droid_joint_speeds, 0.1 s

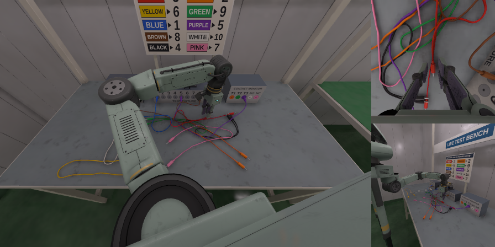R joints -18 97 85 106 -99 -96 -3, 615 -269 47, 0 6 -100, 100 6 0, 23. Torso joints 604. Base. Head -18 52. Camera 227 -23 527, 59 -19 -79, -31 -95 0

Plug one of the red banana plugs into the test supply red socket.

[0.01, -0.08, 0.10, 0.03, 0.11, 0.05, -0.06, 0.81, 0.000, 0.000, 0.000, 0.00, 0.00, 0.00]
